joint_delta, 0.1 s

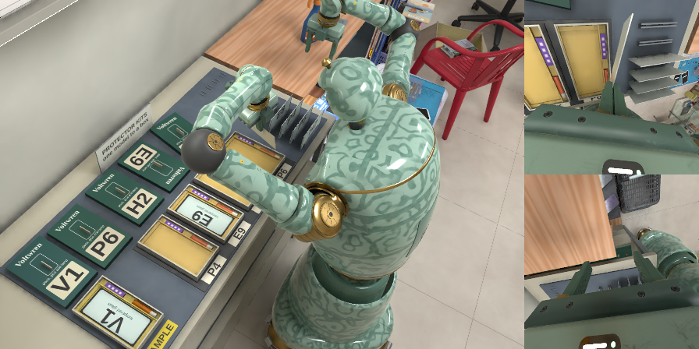R joints 154 81 -107 118 -127 144 -108, 421 -397 973, 0 0 -100, -100 -2 0, 75. L joints 145 24 -101 116 147 -77 91, 417 0 956, -5 -28 -96, -26 -92 28, 0. Torso joints 144. Base. Camera 37 846 1898, 24 -58 -78, -86 -50 11

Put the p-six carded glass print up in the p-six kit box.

L511544473559458556571500 B500500500
